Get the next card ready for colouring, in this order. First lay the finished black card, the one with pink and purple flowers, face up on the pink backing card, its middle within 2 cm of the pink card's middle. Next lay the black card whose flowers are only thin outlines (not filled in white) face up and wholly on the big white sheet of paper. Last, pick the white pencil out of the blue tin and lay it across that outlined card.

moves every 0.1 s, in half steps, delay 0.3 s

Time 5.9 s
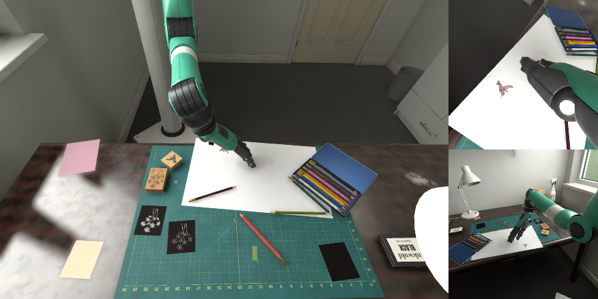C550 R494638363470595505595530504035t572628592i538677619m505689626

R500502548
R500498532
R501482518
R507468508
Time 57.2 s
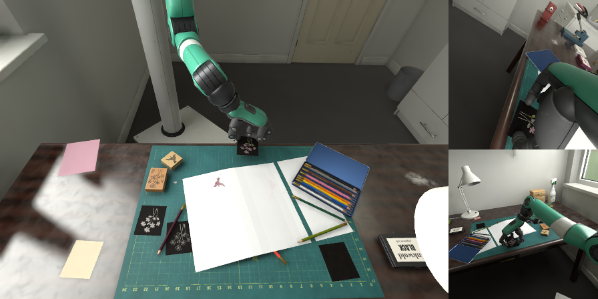C550 R524633378500600500599500489034t522520641i523595642m509555581

R396500495501528502500
R394502496499526503500
R396502495499526503500
R396502495499526503500
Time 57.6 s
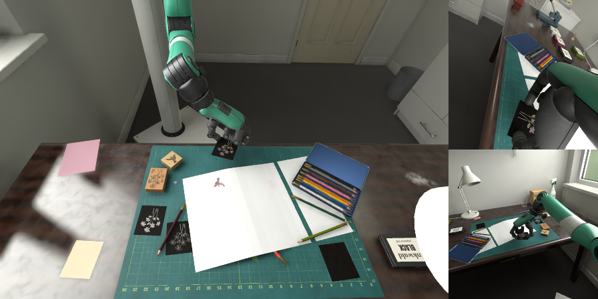C550 R504630372501600500594499467034t522520641i523595642m509555581

R396502495499526503500
R396502495501526502500
R395500493502526503500
R396500495500526504500
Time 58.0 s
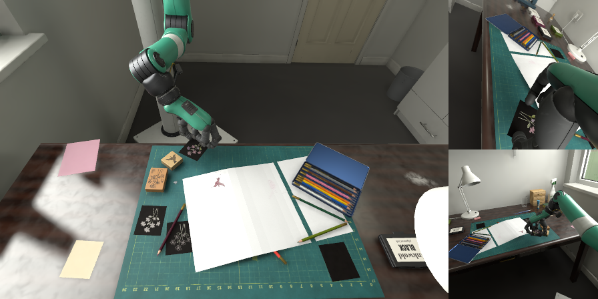C550 R481630371501600500586499448034t522520641i523595642m509555581

R396500495499526503500
R395502493501526502500
R395502493502526503500
R396500495500526504500
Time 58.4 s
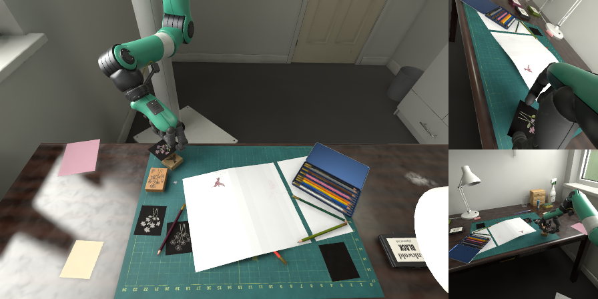C550 R457630370501600500573499432034t522520641i523595642m509555581

R398500494499526503500
R395502493501526502500
R395502493501526502500
R396500495500526504500
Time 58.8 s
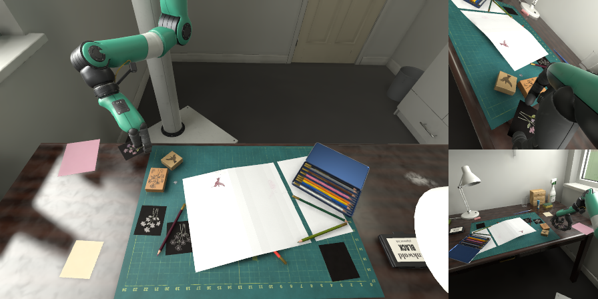C550 R434631369501600500558499419034t522520641i523595642m509555581

R396500495500526504500
R397500492501526502500
R406506493501524502500
R419514495499520503500
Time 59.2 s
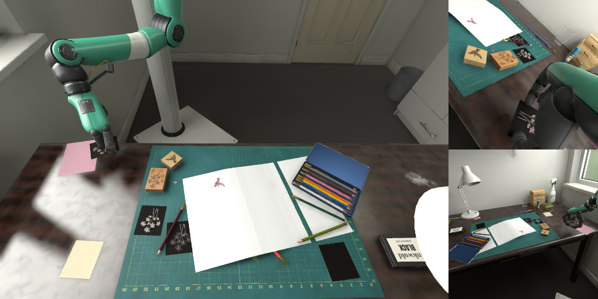C550 R411631367501600500541500409034t522520641i523595642m509555581

R450528496499512503500
R478538498
R496526500501502502500
hold
